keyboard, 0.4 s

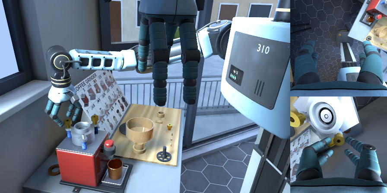R -273 383 634, -8 99 7, -67 0 -74, 32, tips 18 -24 131, 19 24 131, -19 23 131, -19 -23 131. L 28 99 291, 0 100 0, -17 0 99, 112, tips 19 66 131, 19 -66 131, -19 -66 131, -19 66 131. Base. Camera 605, 1 42 91, 100 -3 0

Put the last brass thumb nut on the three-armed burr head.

R> d32 r23 w39 q21 z5 thumb 0 -1 0 index 0 2 0 middle 0 1 0 ring 0 -2 0 L> s1
